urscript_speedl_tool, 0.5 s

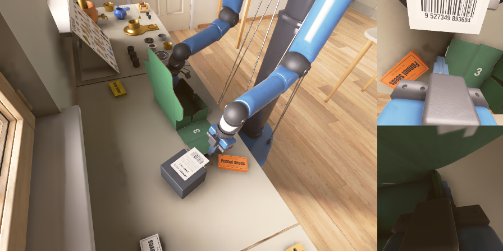R -102 685 774, -42 87 -24, -50 0 87, 14. L 126 693 453, -21 98 -2, -57 -11 81, 0. Base. Camera 710, 4 76 64, 100 -5 0

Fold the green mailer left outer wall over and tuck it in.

speedl(in_tool([0.000, 0.000, 0.000, 0.00, 0.00, 0.00]), a=5) # right
rq_move(222) # right
speedl(in_tool([0.014, 0.030, -0.076, -0.65, -0.20, 0.08]), a=5) # left
rq_move(255) # left
set_base([0.000, 0.000, 0.000])
